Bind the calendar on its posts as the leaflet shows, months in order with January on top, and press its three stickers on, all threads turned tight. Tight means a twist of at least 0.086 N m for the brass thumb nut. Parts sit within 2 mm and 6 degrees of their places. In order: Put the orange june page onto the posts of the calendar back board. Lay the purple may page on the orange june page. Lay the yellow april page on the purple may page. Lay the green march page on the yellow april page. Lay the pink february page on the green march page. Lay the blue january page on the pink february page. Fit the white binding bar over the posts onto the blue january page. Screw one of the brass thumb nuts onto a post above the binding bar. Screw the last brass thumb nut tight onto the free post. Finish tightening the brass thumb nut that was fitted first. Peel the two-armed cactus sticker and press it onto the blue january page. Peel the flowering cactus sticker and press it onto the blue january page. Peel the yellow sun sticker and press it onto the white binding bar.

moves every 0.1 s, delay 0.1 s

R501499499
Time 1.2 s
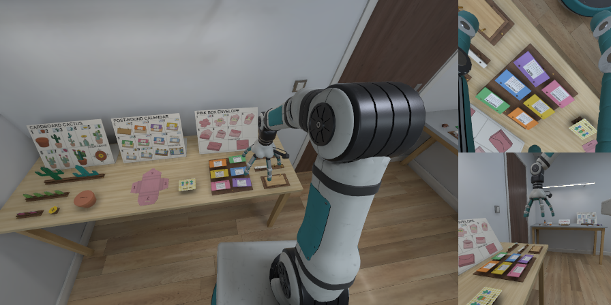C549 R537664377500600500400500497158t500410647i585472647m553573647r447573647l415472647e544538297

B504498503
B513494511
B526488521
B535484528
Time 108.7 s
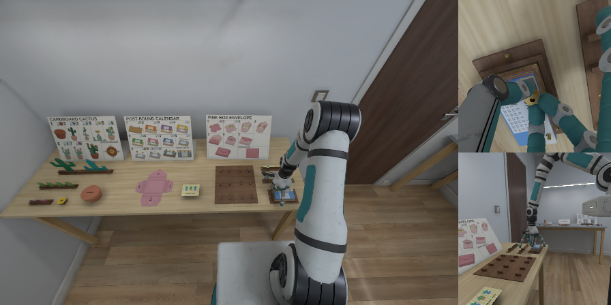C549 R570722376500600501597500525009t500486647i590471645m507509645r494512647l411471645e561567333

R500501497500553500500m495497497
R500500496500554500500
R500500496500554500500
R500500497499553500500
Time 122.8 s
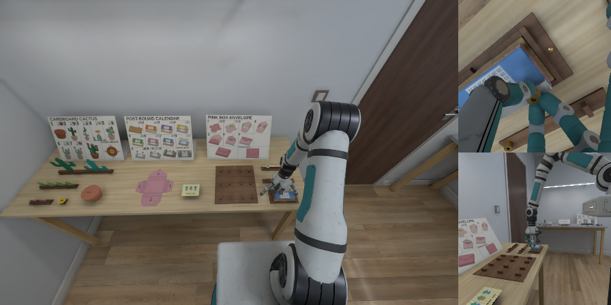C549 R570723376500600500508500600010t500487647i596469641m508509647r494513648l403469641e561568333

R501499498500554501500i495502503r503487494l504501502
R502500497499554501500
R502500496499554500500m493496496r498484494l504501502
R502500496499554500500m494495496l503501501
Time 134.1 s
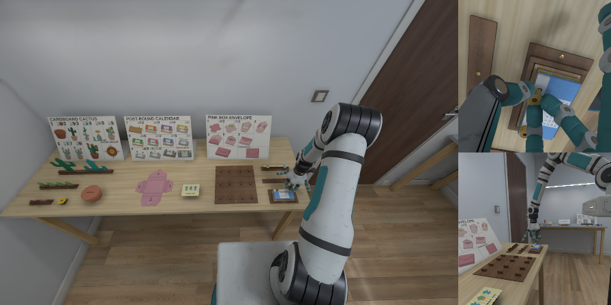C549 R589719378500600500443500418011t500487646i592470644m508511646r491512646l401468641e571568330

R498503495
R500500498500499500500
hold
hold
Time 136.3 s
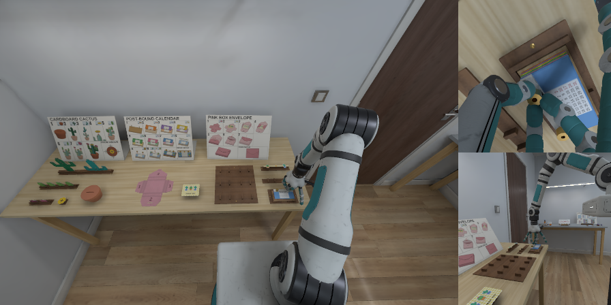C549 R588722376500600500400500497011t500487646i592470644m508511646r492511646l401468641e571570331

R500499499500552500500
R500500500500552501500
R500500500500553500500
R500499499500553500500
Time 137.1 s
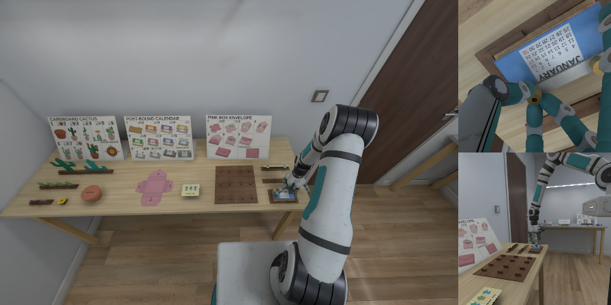C549 R588722376500600500497500600011t500487646i592470644m508510646r492511646l401468641e571570331

R500499499501553501500
R500499499500552500500
R500499499500552500500m493495496r503495497
R500500499500553500500
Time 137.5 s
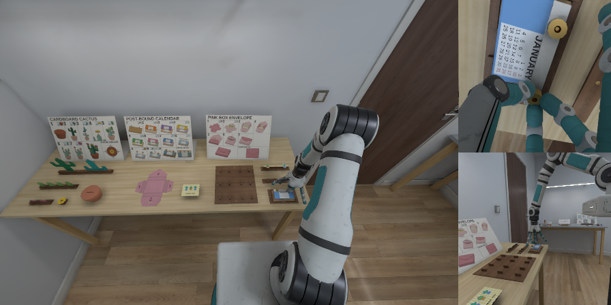C549 R588722376500600500568500573011t500487646i592470644m508510646r492511646l401468641e571570331

R500499499500553500500
R500499499500553500500
R500499499500553500500
R500499499500553500500
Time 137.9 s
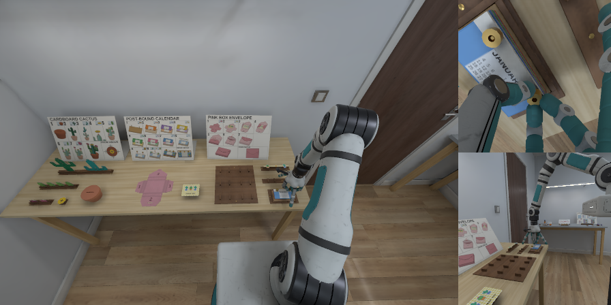C549 R588723376500600500600500503011t500487646i592470644m508511646r492511646l401468641e571570331

R500499499500553500500
R500499498500553500500
R500499498500552500500
R500499499500552500500
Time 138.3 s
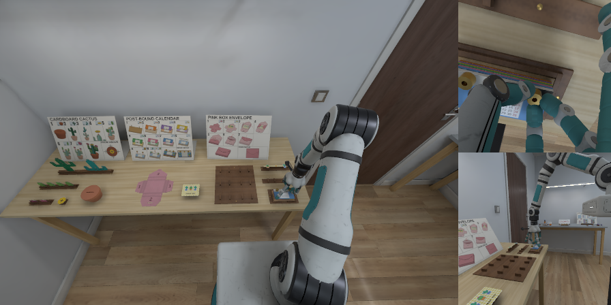C549 R588722376500600500572500431011t500487646i592470644m508511646r492511646l401468641e571570331

R500500499500553500500
R500500499500553500500
R500499499500549500500
R500499499500531500500
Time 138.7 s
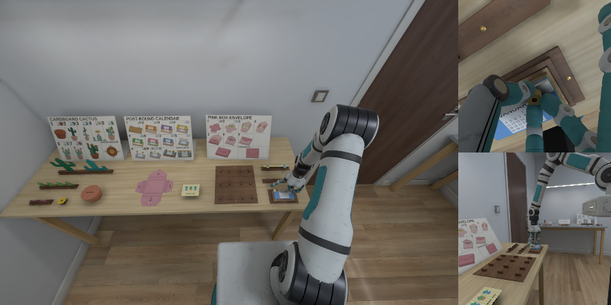C549 R588723376500600500503500400011t500487646i592470644m508511646r491511646l401468641e571570331

R499499499500512500500
hold
hold
R500499499500498500500t500506498m495496497r502496498
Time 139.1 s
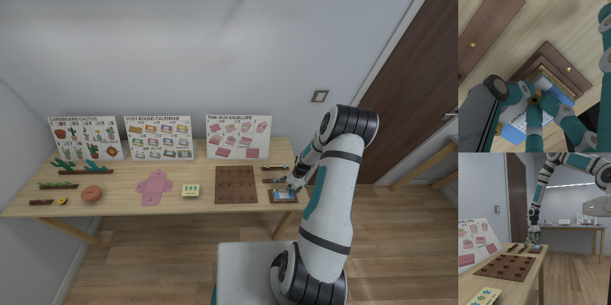C549 R587723376500600500484500401011t500487646i592470644m508511646r491511646l401468641e571570331

R500499499500493500500t500502499m498499499r501499499l499500500
R500499499501476500500t500499500m500501500r500501500
R500500499501458500500m501501500r500501500
R500500499500449499500r500501500
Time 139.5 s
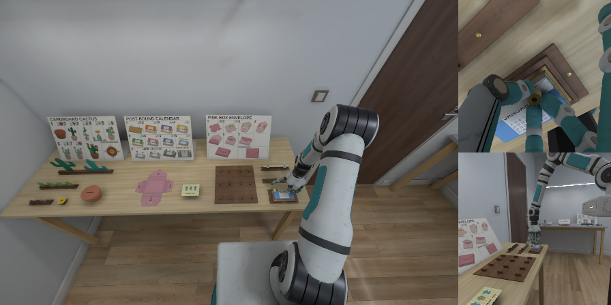C549 R588723376500600500509500400013t500486647i592470644m508512646r490512646l401468641e571570331

R500499499500448499500t500499500m501501500r499501500l501500501
R500499499500448500500t500498499m502502500r498502500
R500499499500447500500r499501500l501500501
R500499499500447500500
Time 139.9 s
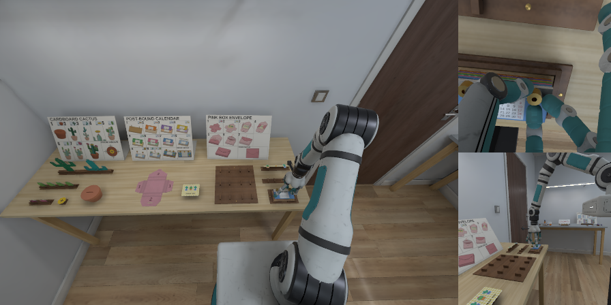C549 R588723376500600500576500435017t500484646i592470644m509513646r490513646l401468641e571570331

R500499499500448500500t500498500i510497494m501501500l493498495
R500499499500448500500i515495490r500501500l494498496
R500499499500447500500i515495489l489496491
R500499499500447500500t500499501i512497491r500501501
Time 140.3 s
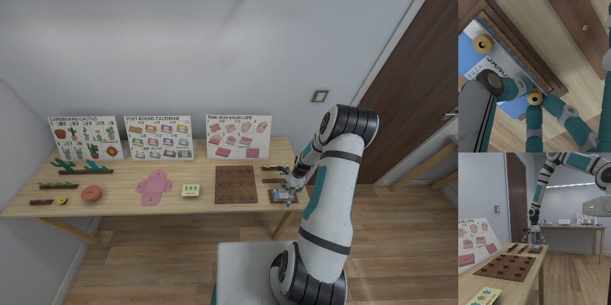C549 R588723376500600500600500508019t500482646i602466638m510514646r490514646l397467637e571570331

R500499499500448500500i508498493
R500499499500448500500m500501500l495499496
R500499499500448500500l497499497
R500500499500448500500
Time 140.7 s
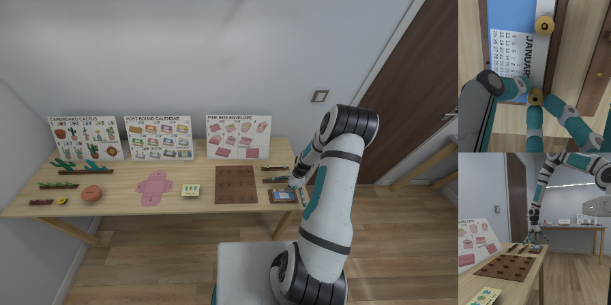C549 R587722376500600500565500576021t500481647i612464630m511515646r489515647l389464631e571570331

R500500500500447500500l498499498
R500499500500447500500l497499497
R500499499500448500500
R500499499500448499500l499500499
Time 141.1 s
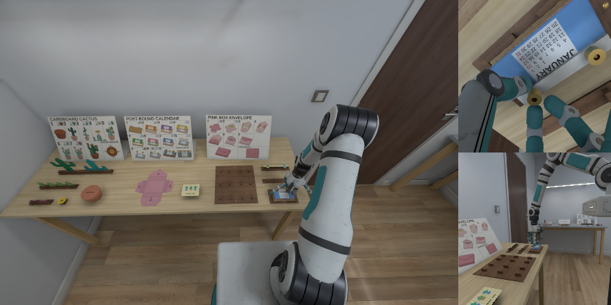C549 R587723376500600500493500600021t500481647i612464629m511515646r489515647l388464630e571570331

R500499499500447499500l499500499
R500499499500447500500
R500499499500448500500l498499498
R500499499500448500500
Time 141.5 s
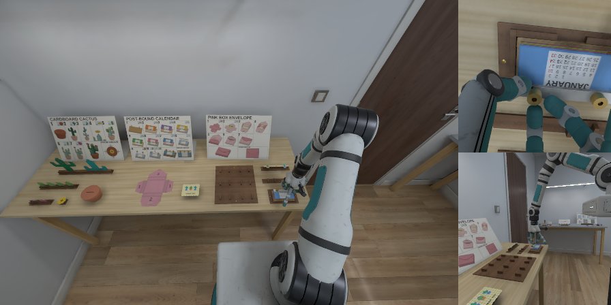C549 R588723376500600500425500566021t500481647i612464629m511515646r489515647l389464631e571570331

R500499499500448500500
R500499499500448500500l499500499
R500499499500447500500
R500499499500447500500
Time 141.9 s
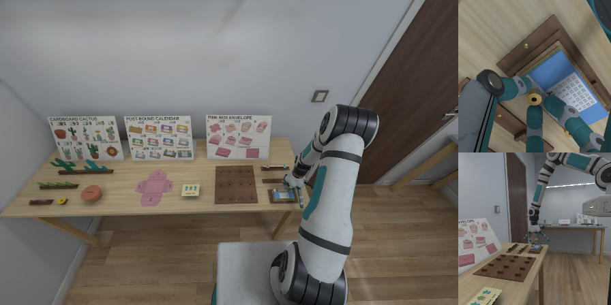C549 R587723376500600500400500494021t500481647i612464629m511515646r489515647l388463630e571570331

R500499499500448500500
R500500499501448500500l498499498
R500500499501451500500
R501499499500469500500
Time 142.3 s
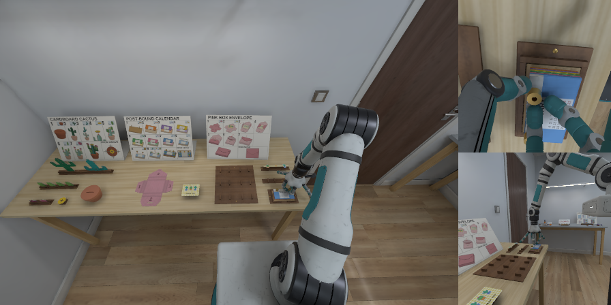C549 R587723376500600500433500426021t500481647i612464629m511515646r489515647l388464630e571570331

Rl499500499
hold
R500499499500500500500
Rt500502500m500499501r501498500
R500499499500502500500t500506500m498496501r503495500
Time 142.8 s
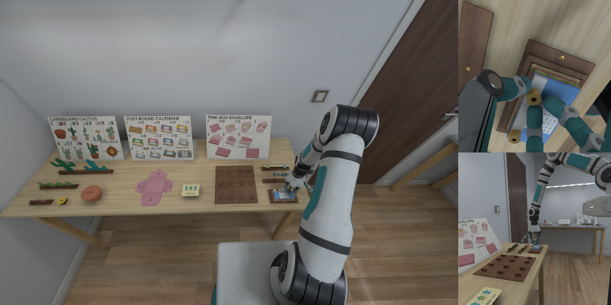C549 R588722376500600500448500415021t500481647i612464629m511515646r489515647l387464629e571570331

R500499499500504500500m498496500
R500499499500504500500t500506500m496495500r504495500
R500500499500507500500t500501499m496495499r501499499
R500500499501524500500m496495500
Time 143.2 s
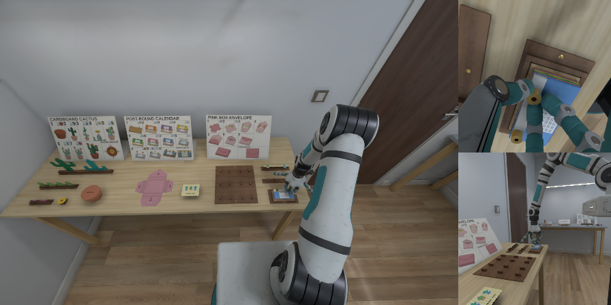C549 R588722376500600500443500418013t500486648i612464629m508512647r492512648l387463629e571570331

R500500499501543500500t500505497m498498498r503495497l501500501
R500499500500552500500t500509496i497501503m497497496r504493496l503501503
R500499500500553500500t500512495i494502505m496495495r506490495l506502505
R500499499500553500500m495494495l507502506
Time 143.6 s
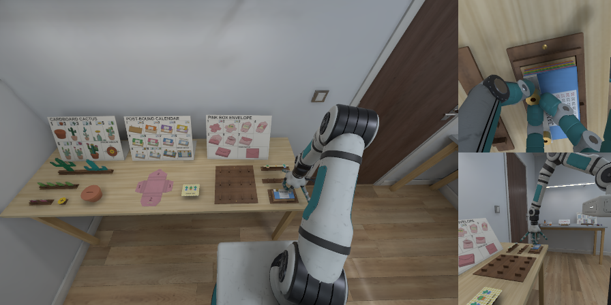C549 R588723376500600500406500466011t500487647i611464630m508510647r492512647l388464630e571570331

R500499499500553500500i494502505l506502505
R500499499500554500500i494502505m494494496r505489495l506502505
R500499499500554500500i494502505l506502505
R500499499500553500500i494502504r504489494l506502504
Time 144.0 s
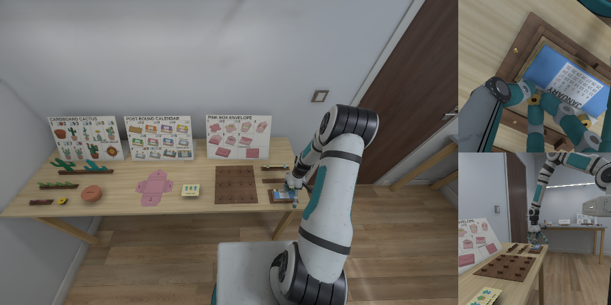C549 R588723376500600500410500543010t500487647i604466637m508510647r493512648l396466637e571570331

R500500499500553501500i494502504l505501503
R500500499500553501500i494502504
R500499499500553500500i494502504l504501503
R500499499500553500500l505502503
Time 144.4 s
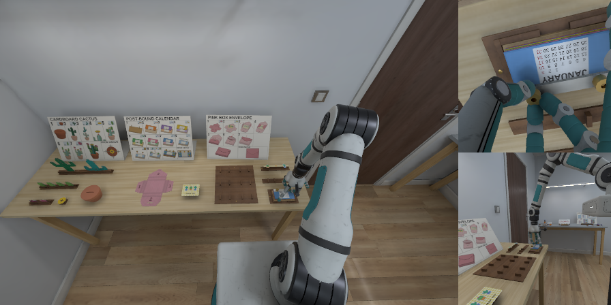C549 R587723376500600500467500595010t500487647i597469641m508510647r492512648l402468640e571570331

R500499499500554500500
R501500499500554500500i499500500m494495495l500500499
R500500499500553500500l501500500
R500499499500553500500m493495495l502501501
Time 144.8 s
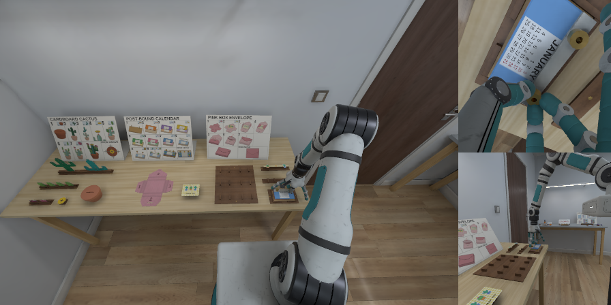C549 R588723376500600500545500589010t500487647i593470644m508510647r492511648l405469643e571570331

R500499499500554500500i498501501m493495496l505502502
R500499499501554500500
R500499498501553500500
R500499498500553500500i497501501l501500501
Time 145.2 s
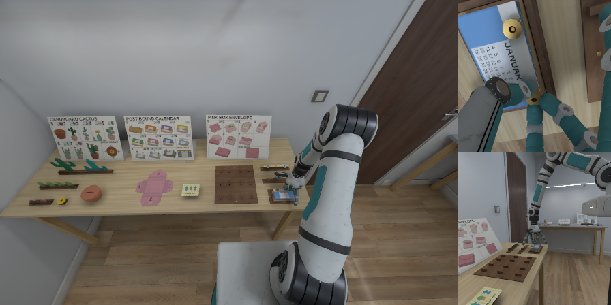C549 R587723376500600500595500531010t500487647i592470644m508511647r492512648l410471644e571570331

R500500499500553501500
R500500499500553500500
R500500498500554500500
R500499498500554500500
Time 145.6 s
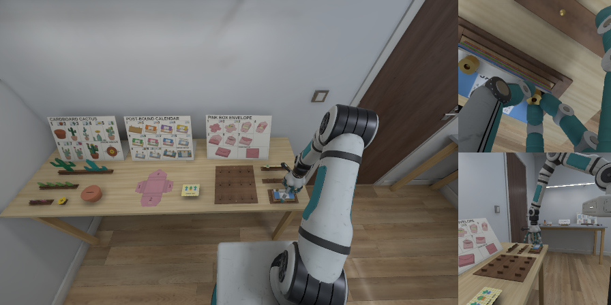C549 R588723376500600500589500454010t500487647i589471645m508510647r492511647l410471645e571570331

R500499498500553500500
R500500499500553500500
R500500499500554500500
R500499499500554500500
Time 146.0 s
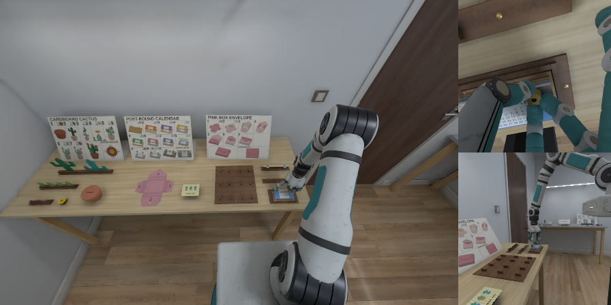C549 R588723376500600500529500404010t500487647i589471645m508510647r492511647l410471645e571570331

R499499499500540500500
R499499499501518500500
hold
hold
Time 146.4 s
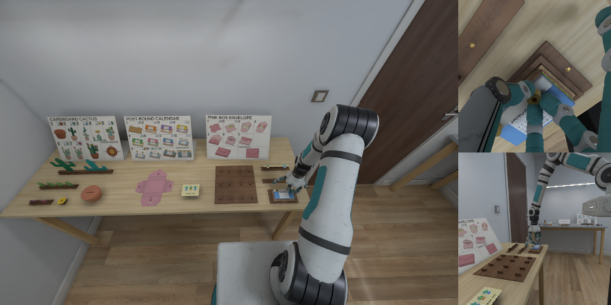C549 R588723376500600501483500401010t500487647i589471645m508510647r492511647l410471645e571570331

R500500499500498500500t500507496m495496497r503493496
R500500499500493500500t500502499m498499499r501498499
R500499499500476500500t500499500m500501500r500501500
R499499499500458500500m501501500r500501500
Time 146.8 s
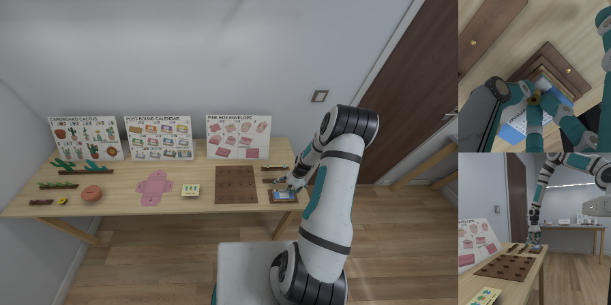C549 R588723376500600500492500400011t500486648i589471645m508511647r492512648l410471645e571570331

R499500499500449499500t500499500r500501500
R500500499500447499500m501501500r499501500
R500499499500447500500t500497499m502502499r498503499
R500499500500448500500t500495499i509497495m504504500r497503500l491497495
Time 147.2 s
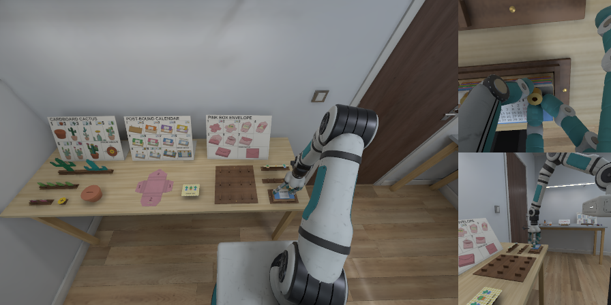C549 R588723376500600500562500422015t500485648i589471645m509513647r491513648l410471645e571570331

R501499500500448500500t500496499i513496492r498503500l487496492
R500499499500447500500t500498500i513496492m501502500r499501500l483494489
R500499499500447500500i512496492l487496491
R500499499500448500500t500501500i509497494m499499500l489497491
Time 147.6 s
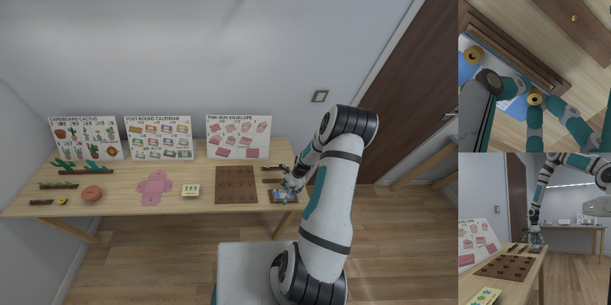C549 R587723376500600500599500488023t500480647i601467638m511516647r489515647l396466637e571570331

R500499499500448500500i507497494l493498494
R500499499500447500500i506498495
R500499499500447500500i505498496
R500499499500448500500
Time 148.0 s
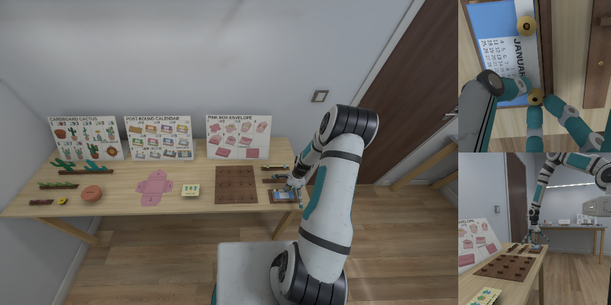C549 R587723376500600500579500562021t500481647i610464631m511515647r489515647l387464629e571570331

R500500499500448500500
R501500499500447500500
R501499499500447500500
R500499500500448500500
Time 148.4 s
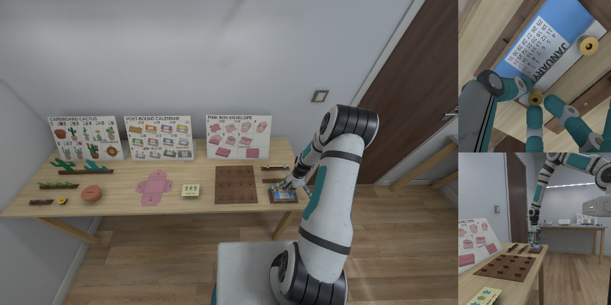C549 R588723376500600500512500599021t500481647i613463629m511515647r489515647l387463629e571570331

R500499500500448500500
R500499499500447499500
R500499499500447499500
R499499499500448500500
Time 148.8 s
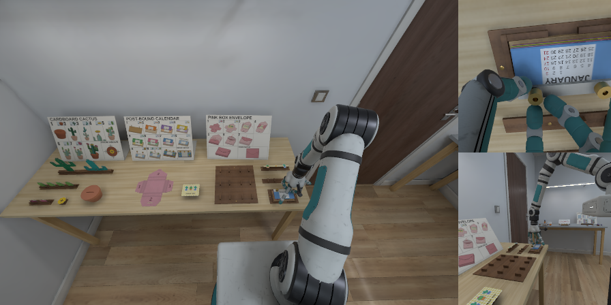C549 R588723376500600500439500579021t500481647i613463629m511515647r489515647l387463629e571570331

R500499499500448500500
R500499499500448500500
R500499499500448500500
R500499499500447500500
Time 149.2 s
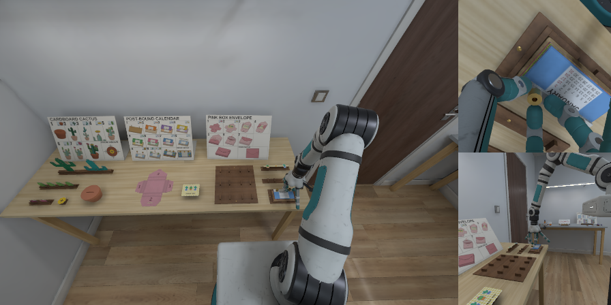C549 R587723376500600500401500514021t500481647i613463629m511515647r489515647l387463629e571570331

R500499499500447500500
R500499499500448500500
R500500499500448500500
R500500499501451500500
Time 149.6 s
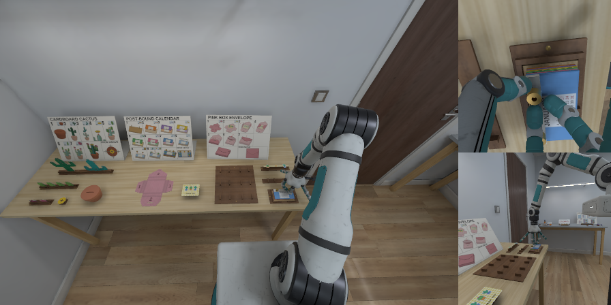C549 R588723376500600500420500440021t500481647i613463629m511515647r489515647l387463629e571570331

R500499499501469500500
R501499499500489500500
R500499499
hold
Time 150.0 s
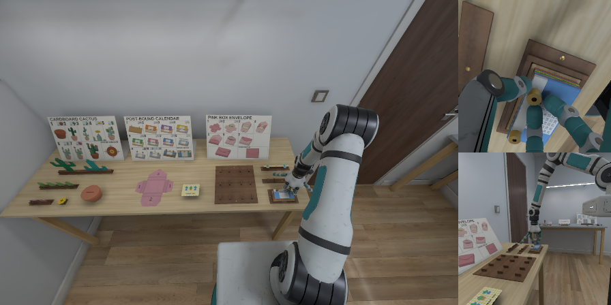C549 R588723376500600500448500415021t500481647i613463629m511515647r489515647l387463629e571570331

hold
hold
R500499499500502500500t500504500m498497500r502497500
R500499499500503500500t500505500m497496500r503495500
R500499499500504500500t500505500m497495500
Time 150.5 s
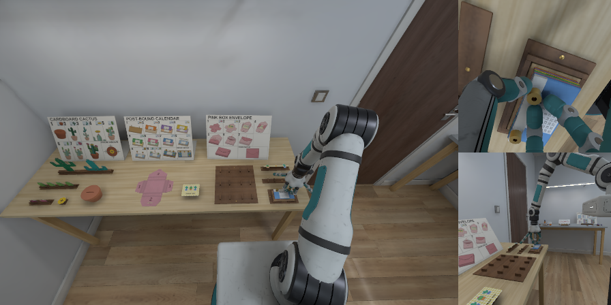C549 R587723376500600500446500416018t500483647i613463629m510514647r490514647l387463629e571570331

R500499499500507500500t500504500m497495500r504495500
R500500499500524500500t500500499m497495499r501499499
R500500499500543500500t500504498m498498498r502497498
R501500500500552500500t500507496i498501502m496496496r503494496l502501502
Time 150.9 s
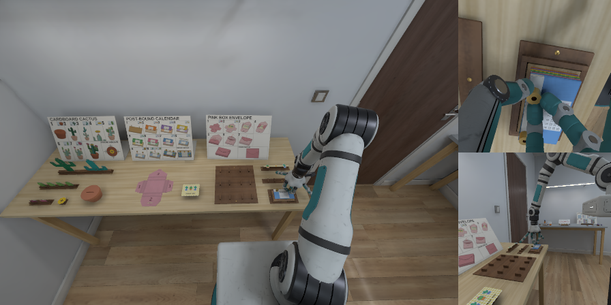C549 R587723376500600500426500432012t500485647i613463629m508510648r492512648l387463629e571570331

R501499500501553500500t500511494i494502505m495496495r504492495l505502505
R500499499501553500500t500510495m494495496l507502506
R500499499500553500500i494502505l507502506
R500499499500553500500i494502505r504492495l506502505
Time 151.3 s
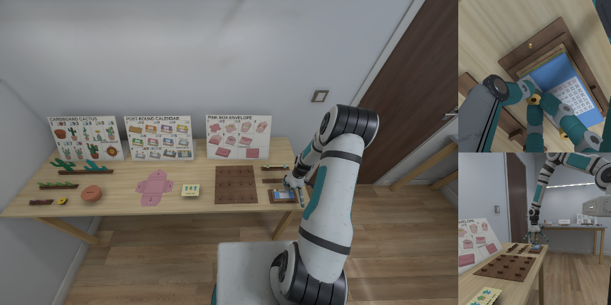C549 R588723376500600501400500505010t500487646i608465634m508510646r492511647l392465634e571570331

R500499499500553500500i494502505l506502505
R500499499500554500500i494502504
R500499499500554501500i494502504l504501503
R500499499500553501500i494502504m494495496
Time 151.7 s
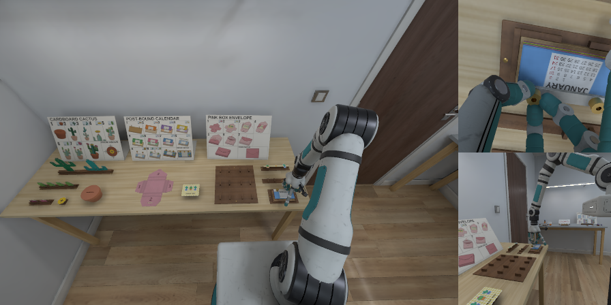C549 R588723376500600500434500575010t500487647i601467639m508510647r492511647l398467639e571570331

R500499499500553500500i493502504r505491495
R500499499500553500500
R500499499500554500500
R500499499500554500500i497501502
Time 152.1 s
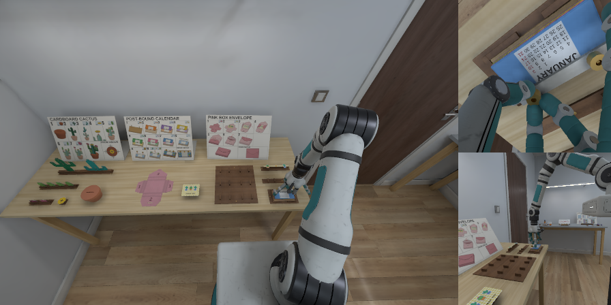C549 R588723376500600500506500600010t500487647i594469643m508510647r492512647l400467640e571570331

R500499499500553500500i497501502r503490495
R500499498500553500500
R500499498500553500500
R500499498500553501500t500508495i500500499m494495496r502489495
